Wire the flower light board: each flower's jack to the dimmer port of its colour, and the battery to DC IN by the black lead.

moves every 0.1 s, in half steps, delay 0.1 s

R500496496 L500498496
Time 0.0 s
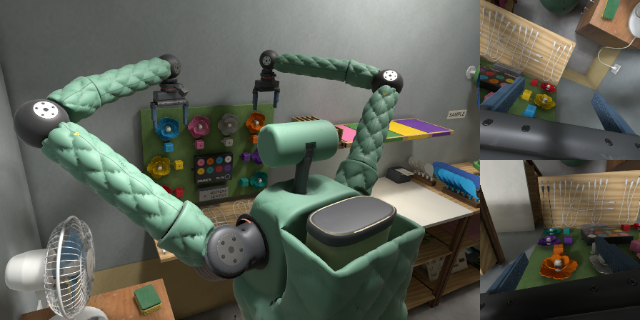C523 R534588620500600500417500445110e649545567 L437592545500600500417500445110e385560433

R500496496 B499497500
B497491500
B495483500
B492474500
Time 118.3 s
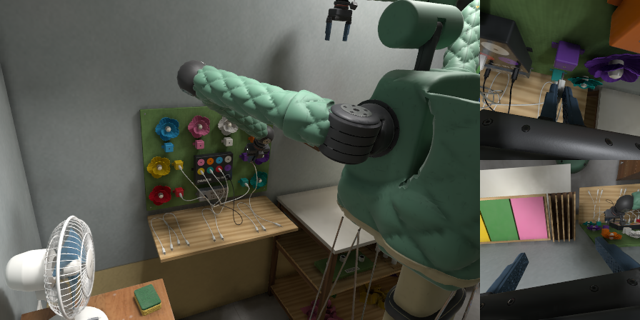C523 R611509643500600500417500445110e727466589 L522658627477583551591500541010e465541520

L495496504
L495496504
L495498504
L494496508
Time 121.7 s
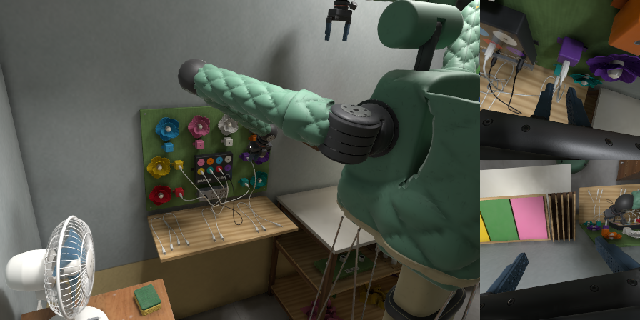C523 R611510643500600500417500445110e727466589 L524656623473586543585499553022e465540521

L548504432479432480500
L546510440481430476500
L538518450486430475500
L536522454489428474500e499550506
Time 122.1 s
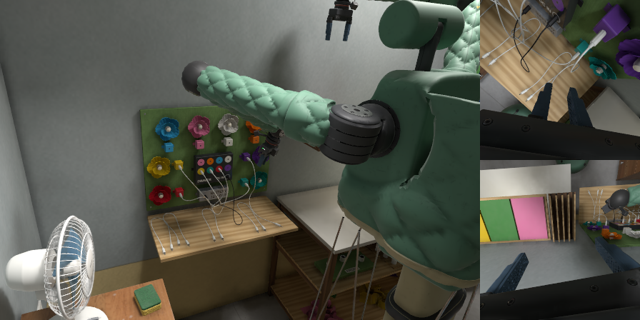C523 R612509643500600500417500445110e727466589 L533656610471594520556499583026e467543524

L535524460493428478500e496550503
L535526464497428480500e496556500
L533532468500428484500
L531536471502426488500
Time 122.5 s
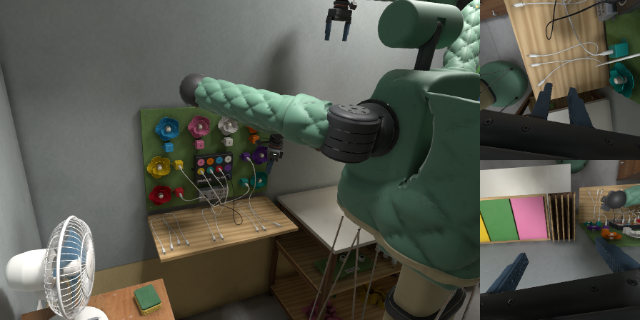C523 R611509643500600500417500445110e727465589 L542662600485599500497500600026e465553523

L527538476504426493500
L526542477503424495500e502552501
L522542480501426498500e510546510
L521546482496426503500e515550515
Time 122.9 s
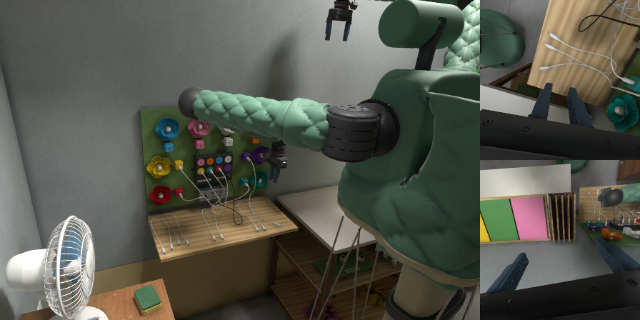C523 R612509643500600500417500445110e727466589 L549671595494600495443500582026e464564522

L518548483493426505500e518556517
L518550483490426506500e522558519
L517552484486426506500e525558520
L515552485479428505500e526560519
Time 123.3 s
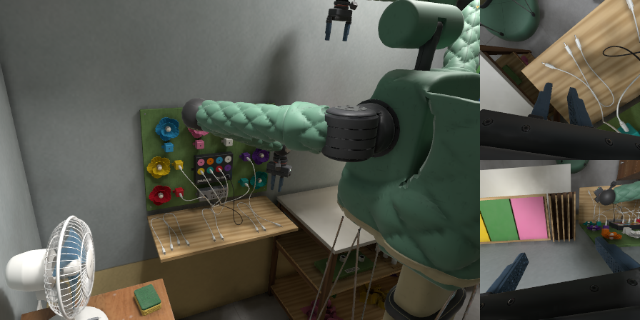C523 R611510643500600500417500445110e727466589 L553682591495599487408500539026e467575525

L514552487477428501500e522564510
L512558486476430498500e518570501
L510560485473432495500e515576492
L509558487472432492500e511578483
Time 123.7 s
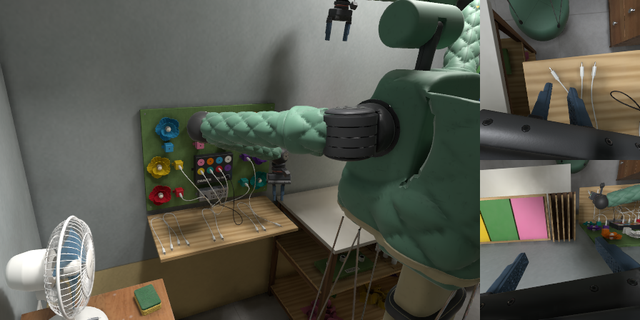C523 R612509643500600500417500445110e727466589 L556695589505595470401501485026e471587526

L507558488474436489500e509580475
L506560489476440485500e506580467
L505556491482448483500e505574464
L504546493487458486500e505560469
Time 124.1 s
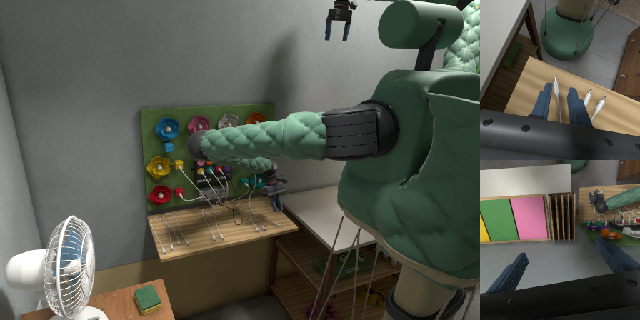C523 R611509643500600500417500445110e727466589 L558708587531586459420500439026e472603520

L501534494490468488500
L500522496495480493500
L499510497497490496500
hold
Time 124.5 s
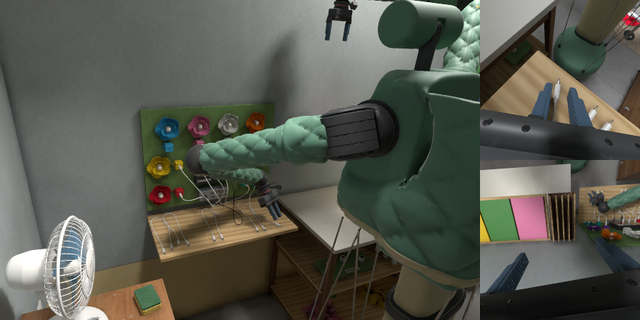C523 R611509643500600500417500445110e727466589 L558716586547579462437500423026e471613513

hold
hold
L499510497
L499524497
